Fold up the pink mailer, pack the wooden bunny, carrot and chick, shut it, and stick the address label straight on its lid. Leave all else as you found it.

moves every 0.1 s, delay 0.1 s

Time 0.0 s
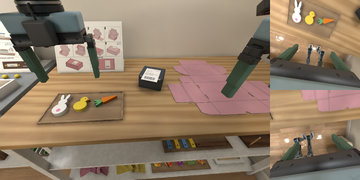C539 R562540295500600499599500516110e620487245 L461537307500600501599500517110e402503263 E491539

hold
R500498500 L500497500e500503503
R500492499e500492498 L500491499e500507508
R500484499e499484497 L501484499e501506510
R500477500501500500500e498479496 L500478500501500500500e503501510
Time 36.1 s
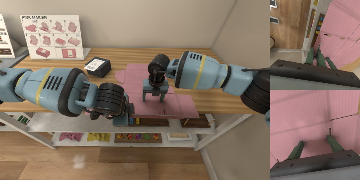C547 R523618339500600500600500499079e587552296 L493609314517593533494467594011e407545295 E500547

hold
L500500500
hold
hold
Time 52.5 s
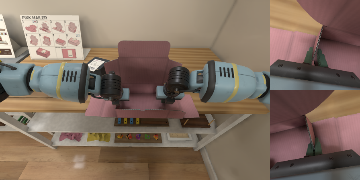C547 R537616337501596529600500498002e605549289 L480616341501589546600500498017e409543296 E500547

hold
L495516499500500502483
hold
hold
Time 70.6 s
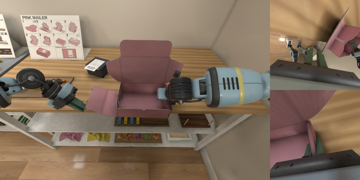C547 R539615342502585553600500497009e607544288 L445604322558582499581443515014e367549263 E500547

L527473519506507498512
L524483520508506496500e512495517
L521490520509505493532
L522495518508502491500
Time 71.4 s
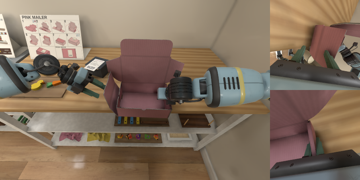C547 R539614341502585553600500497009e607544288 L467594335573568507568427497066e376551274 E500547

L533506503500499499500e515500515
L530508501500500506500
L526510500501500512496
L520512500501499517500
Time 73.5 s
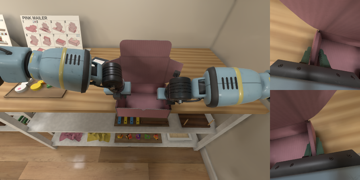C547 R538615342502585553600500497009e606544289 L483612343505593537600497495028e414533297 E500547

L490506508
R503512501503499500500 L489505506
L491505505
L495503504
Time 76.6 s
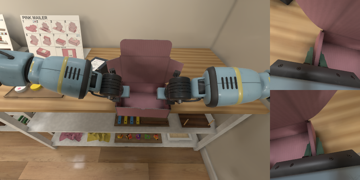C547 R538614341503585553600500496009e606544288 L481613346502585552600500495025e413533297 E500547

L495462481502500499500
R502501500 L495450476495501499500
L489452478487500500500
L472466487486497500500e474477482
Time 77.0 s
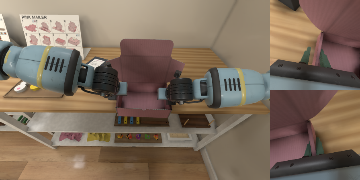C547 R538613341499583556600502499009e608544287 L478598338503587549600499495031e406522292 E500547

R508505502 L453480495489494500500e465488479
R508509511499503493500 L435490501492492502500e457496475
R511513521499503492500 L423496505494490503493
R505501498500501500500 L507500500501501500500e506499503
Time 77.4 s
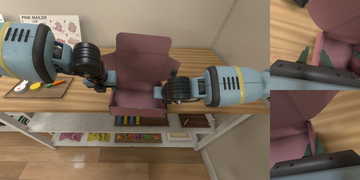C547 R528610342493583556600507503012e602543291 L467591336506593537600494499050e393521284 E500547

Le523495512
hold
L497499499
hold
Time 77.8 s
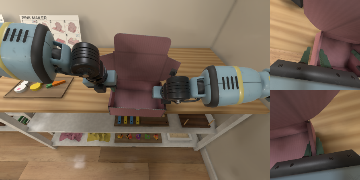C547 R530611341492583556600508502009e604544289 L471591335507592539600494497032e398520287 E500547

R502502501500500498500 L497500500499499501511
R505505501499500497500 L502497500
R502505501499501496500 L505490500500500501506
R500506501499501495500 L502480500
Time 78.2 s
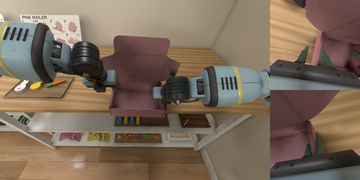C547 R531612341496583555600504501009e603544289 L471590335506592538600495498049e399519287 E500547

R499506501500501496500 L490478500499499500500
R500506501 L467488502497495501500
R499504505 L450498503496492502500
R498504513 L443503503496491503500
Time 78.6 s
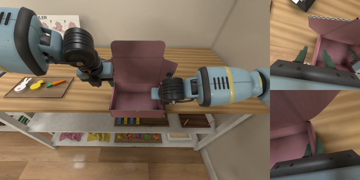C547 R531614342500584555600499500009e601544291 L463584336503593536600496503049e392518282 E500547

R497504520 L444503503496491503500e471504479
R497504522 L444504503496491502500e473504478
R497504521 L444504502497492501504e472507476
R496503522 L444506500498493501500e472511475
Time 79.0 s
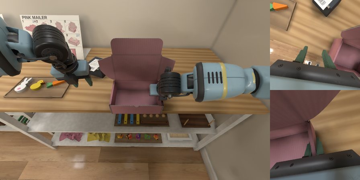C547 R530614349500585553600499500009e598544293 L439585337496595531599499516049e379520273 E500547

R497503519 L445507500499494501500e474510474
L445508499499495501500
L446507499499495500505
L446508499499494500500
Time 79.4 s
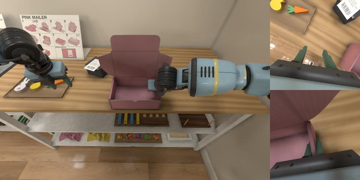C547 R529614354500585553600499500009e596544294 L415587336493595529597500524058e368525261 E500547

L445508499499494500503
L445508499499495500500e485510476
L445508499499495500500e488509479
L446507499499494500500e490512483
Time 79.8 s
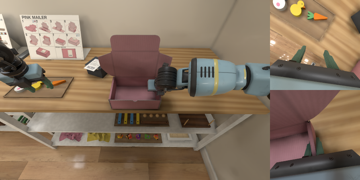C547 R529614354500585553600499500009e596544294 L391591336491596527595500532061e362530251 E500547

L446508499499494500505e491515484
L445508499500495500500
L445508498499495501503
L445507499499494501500
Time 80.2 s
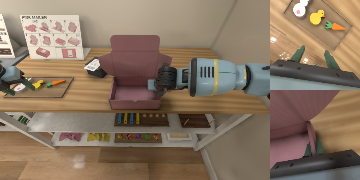C547 R529613354500585553600499500009e596544294 L367594335489596525592500539069e359536246 E500547

L446508499499494500503
L446508499500495500500
L445508499500495500500e503499505
L445507499499494500500e504499510
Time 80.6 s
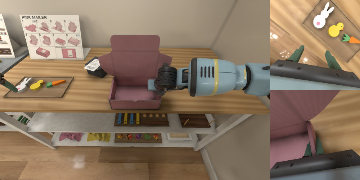C547 R529613354500585553600499500009e596544294 L344597334488597523588500547072e359537246 E500547

L456505500500495501500
L477504499
L494501501500500501503
L501499501
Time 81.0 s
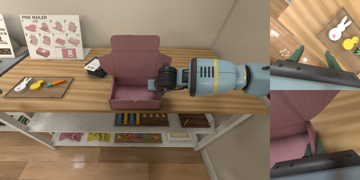C547 R529614354500585553600499500009e596544294 L329599334486597522586501551073e360538249 E500547

hold
hold
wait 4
L500499500
hold
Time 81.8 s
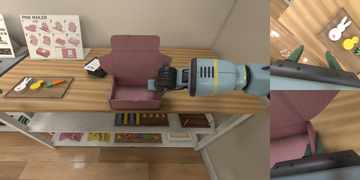C547 R529614354500585553600499500009e596544294 L329599334486597521586501551075e360538249 E500547

hold
hold
B502502497
B507508487
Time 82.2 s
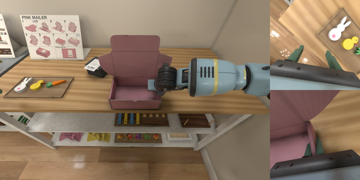C547 R528614354500584554600500500009e595544294 L329599334486597522586501551075e360538249 E500547

R500503503502500499500 B514516475
R500504504 B520521467
L499503503 B520521467
B515516475
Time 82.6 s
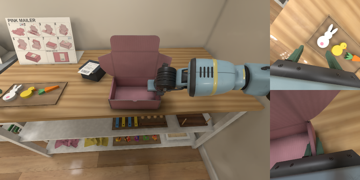C547 R529614354501585553600499500009e596544293 L329599334486597521586501551075e360538248 E500547

R503502502 B507508488
hold
hold
hold
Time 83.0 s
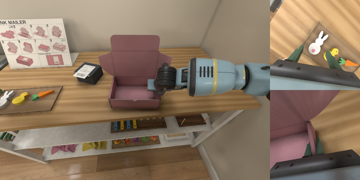C547 R528614354501584554600499499009e595544294 L329599334486597521586501551075e360538249 E500547

hold
hold
hold
R500500500500500500500 L501519500500500499494
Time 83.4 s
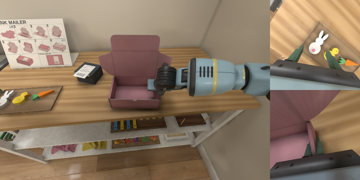C547 R528614354501585553600499499009e595544294 L329599334486597521586501551075e360538249 E500547

L502537500501500499500
L501540500
L500529500
L500515500
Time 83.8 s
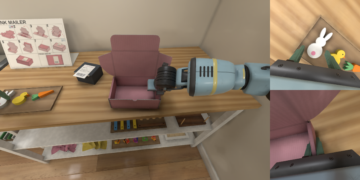C547 R528614354501585553600499500009e595544294 L330613334487597522586500551069e360542250 E500547

L500505499
hold
L500500500500500500469
hold
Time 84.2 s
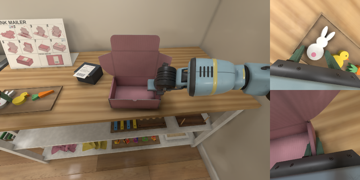C547 R528614354501585553600499499009e595544294 L329614334487597522586500551066e360543250 E500547

hold
hold
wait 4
L500500499
hold
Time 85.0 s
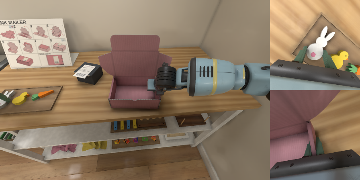C547 R528614354501585553600499500009e595544294 L330614333487597522586500551052e360542250 E500547

hold
hold
R500500500500500500527 L505479500
L514460501
L532464502500501500500
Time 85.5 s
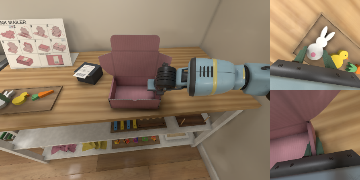C547 R528614354501585553600499500020e595544293 L331609333487596523586500551052e359540248 E500547

L547483502499502500500e497492492
L555493503e499494497
R500497499500500500504e501499500 L556494504500502499500e501494501
R500481488 L556494503500502499500e502495504
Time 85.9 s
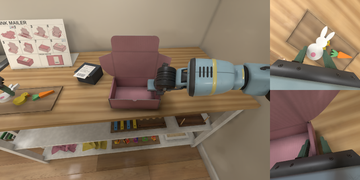C547 R528614354501585553600499499040e595545294 L351601335487597522587500549052e359538246 E500547

R500461477499500500500 L556493502500502500500e504495509
R499449477495500501500 L557493503500502500500e506492512
R501451481490501501500 L556495503e508493517
R507456487488505504500 L556495504499502499500e510491519
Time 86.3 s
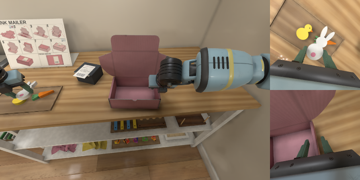C547 R528597346500587549600500499040e599533291 L375598336487596523588500547052e361535251 E500547

R513466490489509507500 L556495503e512489521
R518477493491513509500 L556493503500502500500
R520485496492514510500 L557494503
R521489497493515510500 L556495503500502500500
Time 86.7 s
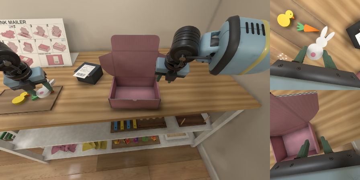C547 R534584342497593536598509484040e606530287 L399595337488597523590500545052e367530261 E500547

R521490498494515510500 L556494503
R520489499494516510500 L556494503500502500500e525487528
R519489499494516509500 L556494503
R517489501494516508500 L555494504500502500500
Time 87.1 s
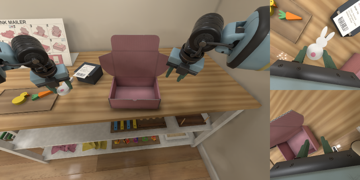C547 R543580341490595529590521461040e613530282 L424593338488597523591501542052e378526273 E500547

R515489503493516507500 L555494504500502499500
R513489505493516507500 L556495504500502499500e535492526
R510488506494517506500 L556497504e540492526
R509488508493517505500 L557498504500501500500e541495524
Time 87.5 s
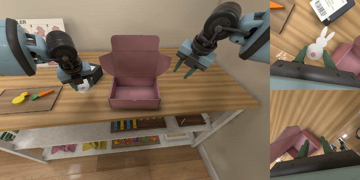C547 R549575343486596522575525439040e615530280 L448591340490597523592500540052e394522285 E500547

R506489510493517504500 L556500504500502500500e545497523
R504488512493517503500 L556500505
R504488512493517502500 L554503504501502500500
R504488513492517502500 L546516503
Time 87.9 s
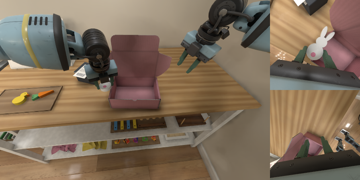C547 R552570347486598516555521419040e611527283 L472591342490597523592501538052e414522294 E500547

R503488513492518502500 L534531503
R502488513493518502500 L518545502500501499500
R502488513493517502500 L505551501
R502488513493517502500 L499541500
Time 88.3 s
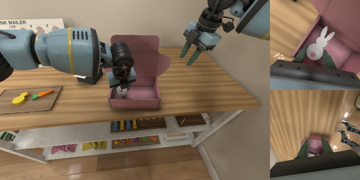C547 R553565353486599508531512406040e604525287 L484605343490597524593501537052e423532298 E500547

R502488513493517502500 L499526499
R503488513493517503500 L500511499
R503489512493516502500 L500504500500500500510
R501493507496511501500 L500500500500500500508
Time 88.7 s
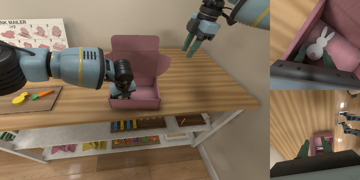C547 R554559359483599501506502400040e595523291 L484615343491597524593500537052e423536299 E500547

hold
R500500500500500500500
hold
hold
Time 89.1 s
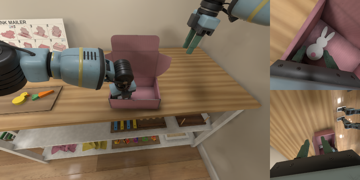C547 R554558360483598500500500400040e594522291 L484615343491597524593500537060e423536299 E500547

L500478500e499484498
Re500497499 L499456500500499500500
L497445501500497500500
L491450501500494500500
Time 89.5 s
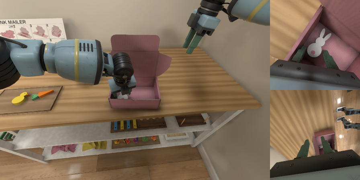C547 R554558360483599500500500400040e594522291 L484603343490597524593500538060e422527297 E500547

L476466503500484500500
L461482505500473500500
L453493505499468501500
L452497505499468501500
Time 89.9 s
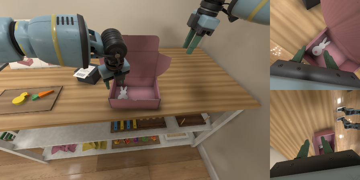C547 R554558360483599500500500400040e594522291 L472590344484597521578499562060e414522294 E500547

L452499505500468501500
L451500504500468500500e480497492
L449502503500471500500e477498490
L447503502500474501500
